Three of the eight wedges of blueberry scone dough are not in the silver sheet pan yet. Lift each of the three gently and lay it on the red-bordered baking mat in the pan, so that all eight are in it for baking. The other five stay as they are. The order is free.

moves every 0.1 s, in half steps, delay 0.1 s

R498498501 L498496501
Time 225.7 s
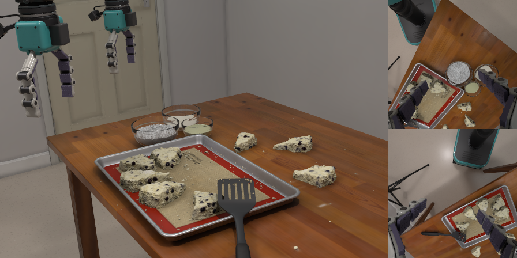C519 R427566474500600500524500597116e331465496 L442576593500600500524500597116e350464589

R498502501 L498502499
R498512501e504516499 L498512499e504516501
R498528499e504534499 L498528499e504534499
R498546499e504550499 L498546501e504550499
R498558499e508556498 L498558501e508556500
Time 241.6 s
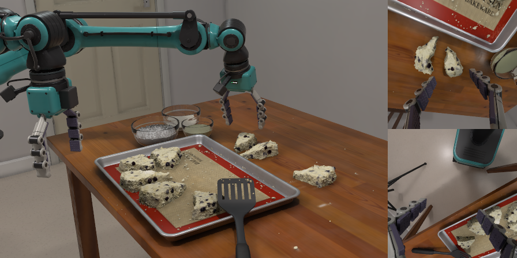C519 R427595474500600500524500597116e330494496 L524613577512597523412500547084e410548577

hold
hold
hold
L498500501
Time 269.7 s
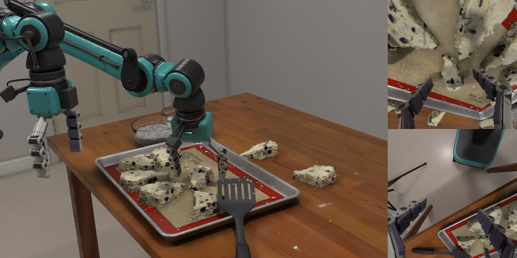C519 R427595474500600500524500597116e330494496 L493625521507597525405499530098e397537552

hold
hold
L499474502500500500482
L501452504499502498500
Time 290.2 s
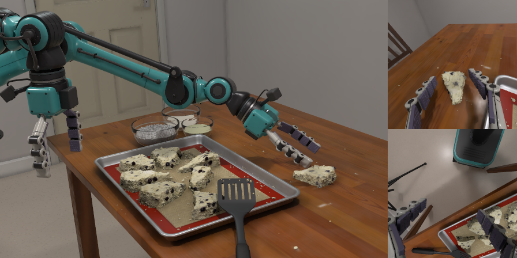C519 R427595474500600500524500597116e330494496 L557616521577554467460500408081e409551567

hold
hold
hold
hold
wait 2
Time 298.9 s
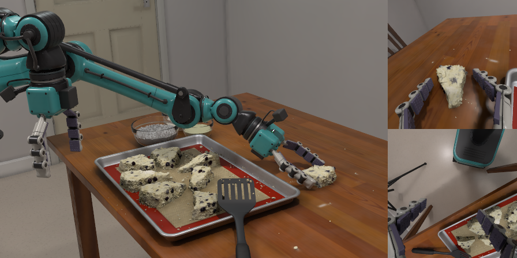C519 R427595474500600500524500597116e330494496 L560628519577554467460500408098e412564566

hold
hold
hold
hold
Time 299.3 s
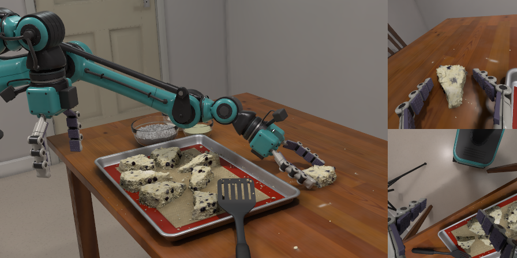C519 R427595474500600500524500597116e330494496 L560628519577554467460500408098e412564566

hold
hold
hold
hold
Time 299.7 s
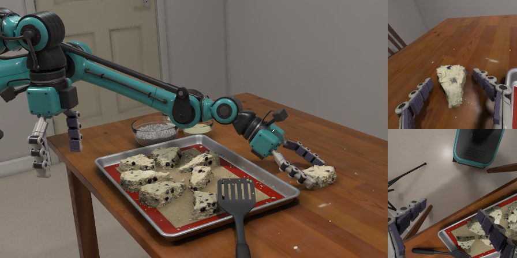C519 R427595474500600500524500597116e330494496 L560628519577554467460500408098e412564566

hold
hold
hold
L498496501502500499460
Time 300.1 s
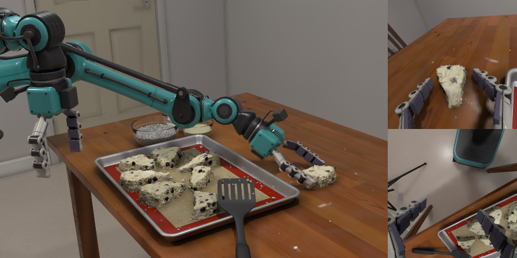C519 R427595474500600500524500597116e330494496 L560628519577554467460500408098e412564566

L498496501502500499460
L498496499500500500460
hold
hold
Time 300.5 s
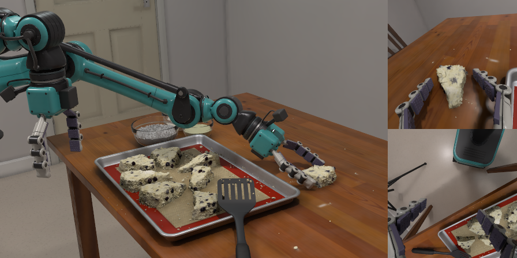C519 R427595474500600500524500597116e330494496 L560628519577555467460500408098e412564566

hold
hold
hold
L499496502500500500460
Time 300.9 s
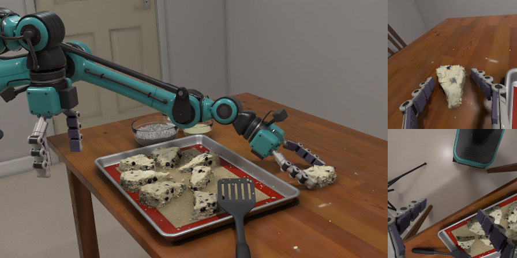C519 R427595474500600500524500597116e330494496 L560627519577554467461500408070e412563566

L500500500500500500490
L502502499500500500490
L502502499500500500490
L500502500
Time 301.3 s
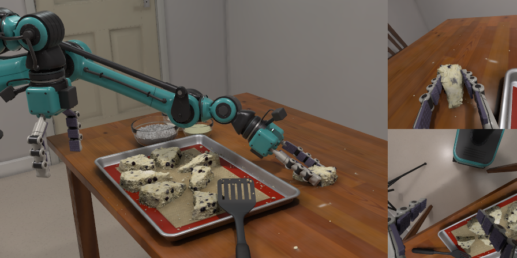C519 R427595474500600500524500597116e330494496 L560627519577554467460500408049e412563566

hold
hold
hold
L500492500
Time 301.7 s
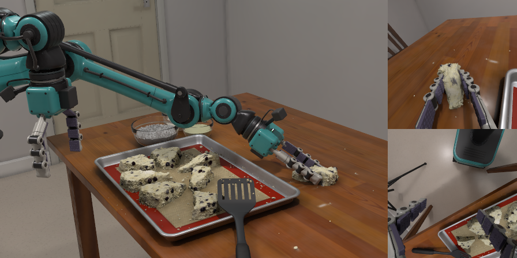C519 R427595474500600500524500597116e331494496 L560627519578554467461500408035e412563566

L500474500
L496448499501506504500
L487418498503514503500
L462412496504524507500
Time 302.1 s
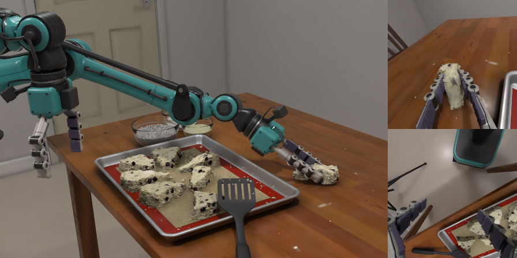C519 R427595474500600500524500597116e330494496 L560624519577554466460500408034e412561566

L427424492505532509500
L395450488507536510500
L373472484507540510500
L365488485507540510500
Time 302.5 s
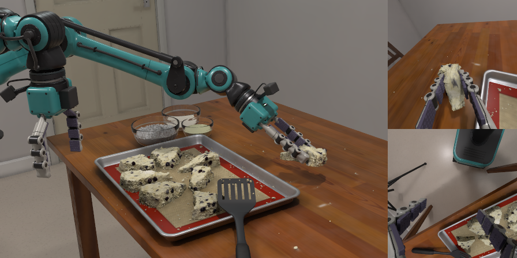C519 R427595474500600500524500597116e330494496 L548612518566560455444501417034e405540570

L361496486507540510500
L363504485509540510500
L367516486511542509500
L388536488511538509500
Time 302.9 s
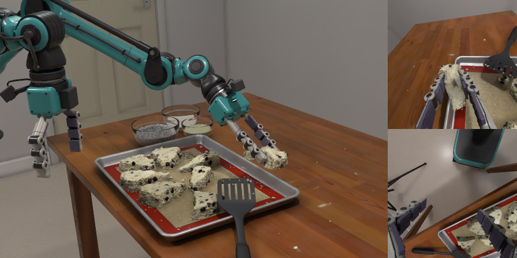C519 R427595474500600500524500597116e330494496 L528611516554565446428501430034e399529572

L421558491509534508500
L455566496506524507500
L481562499
L492542500
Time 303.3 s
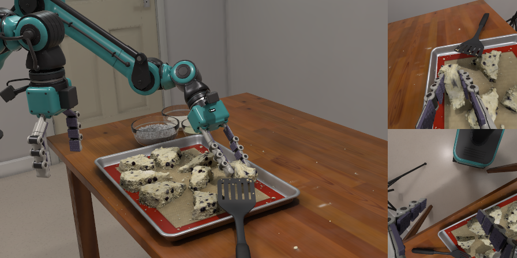C519 R427595474500600500524500597116e330494496 L513621514539570440416501446034e399528572

L496522499
hold
L498500501
hold
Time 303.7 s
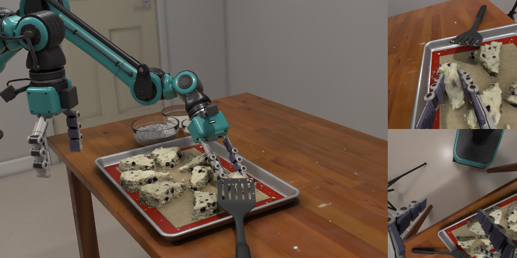C519 R427595474500600500524500597116e330494496 L512625514538570440415501448034e400530572

hold
hold
hold
hold
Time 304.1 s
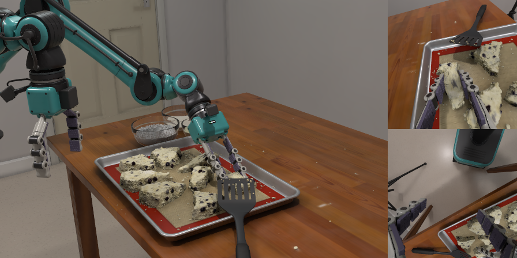C519 R427595474500600500524500597116e330494496 L512625514538570440415501448034e400530572

hold
hold
hold
hold
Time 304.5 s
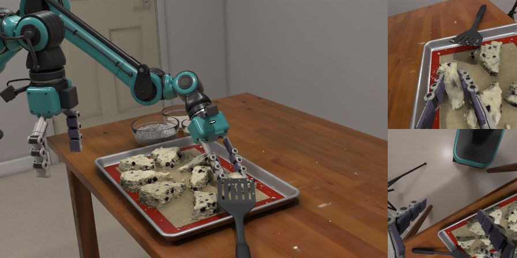C519 R427595474500600500524500597116e330494496 L512625514538570440415501448034e400530572

hold
hold
hold
hold
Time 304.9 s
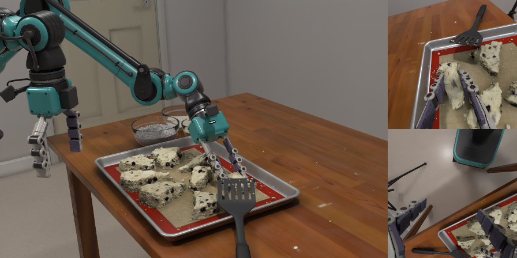C519 R427595474500600500524500597116e330494496 L512625514538570440415501448034e400530572

hold
hold
hold
hold
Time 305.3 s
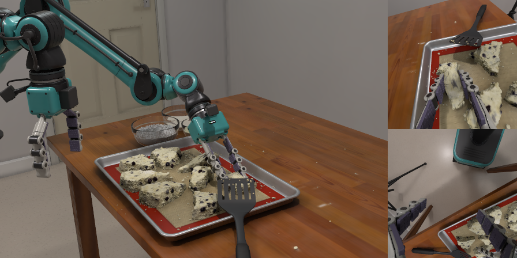C519 R427595474500600500524500597116e330494496 L512625514538570440415501448034e400530572

hold
hold
hold
hold
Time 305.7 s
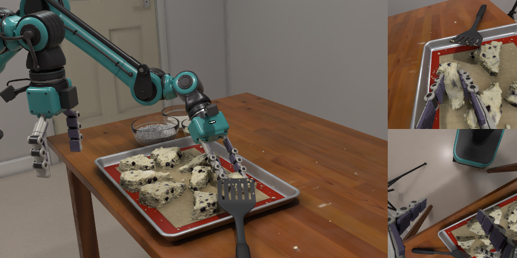C519 R427595474500600500524500597116e330494496 L512625514538570440415501448034e400530572

L498496501500500500540
hold
hold
hold
